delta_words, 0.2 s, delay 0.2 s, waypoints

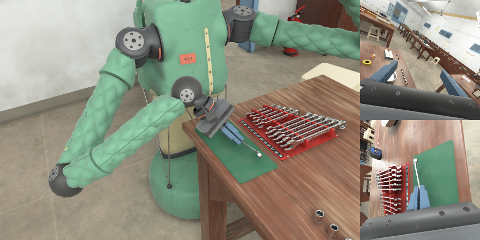R 129 565 647, 68 71 -20, -69 51 -52, 3. L 389 175 699, -15 9 -98, -95 -29 12, 110. Camera 603, -4 60 80, 100 8 0

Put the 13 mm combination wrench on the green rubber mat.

R left 1 down 15 tipaway 1 cw 1 close 3
